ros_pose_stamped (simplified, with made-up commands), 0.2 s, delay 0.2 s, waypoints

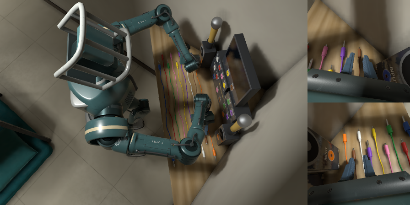R 473 -192 858, 4 -62 -79, -100 -7 1, 24. L 476 306 852, 11 76 -65, 99 -15 -1, 24. Base. Camera 247 -410 1981, -1 35 -94, 99 -10 -5
right_pose: {position: {x: 0.4729, y: -0.1918, z: 0.8578}, orientation: {x: 0.692, y: -0.643, z: 0.238, w: 0.225}}
right_gripper: {position: 0.0236}
left_pose: {position: {x: 0.4755, y: 0.3058, z: 0.8518}, orientation: {x: -0.687, y: -0.592, z: -0.317, w: 0.277}}
left_gripper: {position: 0.0244}
base: {forward: 0.0000, left: 0.0000, turn_left: 0.000}

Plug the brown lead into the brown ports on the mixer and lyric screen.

right_pose: {position: {x: 0.4774, y: -0.1973, z: 0.8528}, orientation: {x: 0.684, y: -0.639, z: 0.253, w: 0.244}}
left_pose: {position: {x: 0.4760, y: 0.3107, z: 0.8468}, orientation: {x: -0.688, y: -0.593, z: -0.316, w: 0.274}}
base: {forward: -0.0005, left: -0.0001, turn_left: 0.000}
